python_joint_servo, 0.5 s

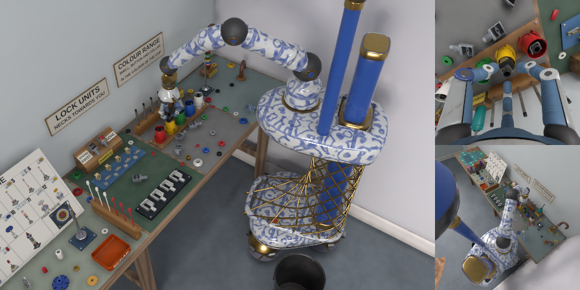R joints -30 53 -21 84 25 44 -17, 595 160 117, 7 4 -100, 96 28 7, 36, tips 0 -26 147, 23 13 146, -22 13 147. Torso joints 585. Base. Camera -87 1408 1376, 24 -65 -72, -94 -34 0
arm.servo_j([-0.517, 0.923, -0.361, 1.462, 0.443, 0.762, -0.302])
arm.gripper.move(0.036)
arm.move_thumb(0.000, -0.026, 0.147)
arm.move_index(0.023, 0.013, 0.146)
arm.move_middle(-0.022, 0.013, 0.147)
torso.move(0.585)
base.move(0.000, 0.000, 0.000)

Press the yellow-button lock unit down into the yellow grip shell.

arm.servo_j([-0.522, 0.897, -0.368, 1.463, 0.432, 0.787, -0.294])
arm.gripper.move(0.035)
arm.move_thumb(0.000, -0.024, 0.147)
arm.move_index(0.022, 0.013, 0.147)
arm.move_middle(-0.021, 0.012, 0.147)
